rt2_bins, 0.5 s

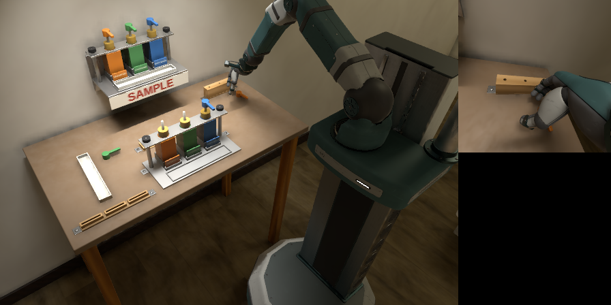R -32 -661 904, 29 -12 -95, -56 -82 -7, 49, tips 15 15 124, 21 79 125, 4 79 125. Base. Camera 778 362 1720, -46 -58 -67, -79 61 2

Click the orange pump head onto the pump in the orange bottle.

0 92 126 113 109 120 104 126 128 128 128 128 128 128 128 128 128 128 128 128
